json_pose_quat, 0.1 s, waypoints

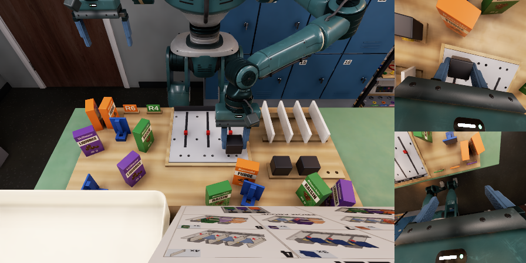R 304 -285 1115, 0 0 -100, 0 -100 0, 110. L 535 74 927, 25 0 -97, 0 -100 0, 46. Base. Camera 929 -23 1447, -65 -1 -76, 0 100 -1
{"right": {"position": [0.304, -0.285, 1.115], "rotation": [0.000, 1.000, 0.000, 0.000], "gripper": 0.110}, "left": {"position": [0.535, 0.074, 0.927], "rotation": [0.001, -0.992, 0.001, -0.126], "gripper": 0.046}, "base": [0.000, 0.000, 0.000]}

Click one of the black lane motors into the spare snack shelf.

{"left": {"position": [0.534, 0.074, 0.924], "rotation": [0.000, -0.993, 0.005, -0.120], "gripper": 0.037}}
